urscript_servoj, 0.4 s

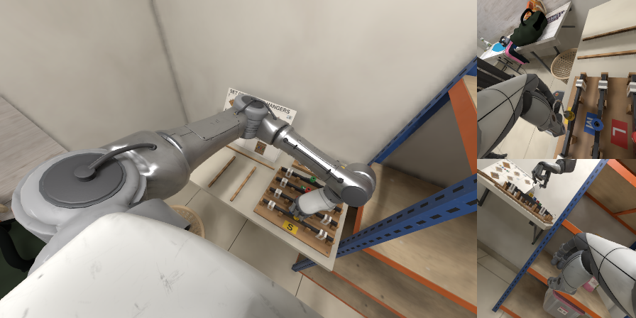R joints -2 59 -116 91 -83 -95 148, 98 -330 811, 49 5 -87, 87 7 50, 26, tips 15 30 134, 25 71 135, 6 72 136, -11 72 131. L joints 74 18 -84 105 96 -98 -123, 441 -34 1003, 11 -10 -99, 70 -70 15, 6, tips 17 -35 122, 18 -67 124, 7 -47 80, -11 -43 71. Torso joints 900. Base. Head 33 51. Camera 117 37 1593, 53 35 -78, 55 -84 0
servoj([-0.0300, 1.0270, -2.0267, 1.5931, -1.4567, -1.6585, 2.5916]) # right
rq_move(192) # right
set_thumb([0.015, 0.030, 0.134]) # right
set_index([0.025, 0.071, 0.135]) # right
set_middle([0.006, 0.072, 0.136]) # right
set_ring([-0.011, 0.072, 0.131]) # right
servoj([1.3001, 0.3092, -1.4665, 1.8267, 1.6806, -1.7125, -2.1407]) # left
rq_move(241) # left
set_thumb([0.017, -0.035, 0.122]) # left
set_index([0.018, -0.067, 0.124]) # left
set_middle([0.007, -0.047, 0.080]) # left
set_ring([-0.011, -0.043, 0.071]) # left
set_torso([0.900])
set_base([0.000, 0.000, 0.0000])
set_head([0.5770, 0.8881])

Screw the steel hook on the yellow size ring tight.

servoj([1.2244, 0.4246, -1.3243, 1.8569, 1.7560, -1.5152, -1.5008]) # left
rq_move(240) # left
set_middle([0.006, -0.047, 0.080]) # left
set_ring([-0.011, -0.044, 0.071]) # left
set_base([0.000, 0.000, -0.0002])
